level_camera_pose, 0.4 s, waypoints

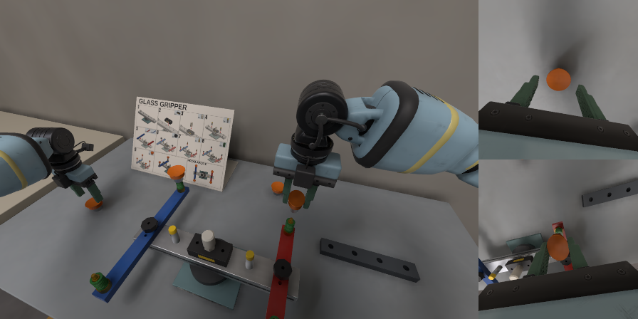R 125 328 285, 0 100 -1, 94 0 -33, 33. L -487 477 431, 0 100 0, 95 0 -32, 69. Base. Camera 543, 0 61 79, 100 0 0
R531582321500600499594500467033 L378619358500600500595500468069 B500500500

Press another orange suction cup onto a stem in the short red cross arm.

R531583321500600500594500466029 L378619358500600500595500469069
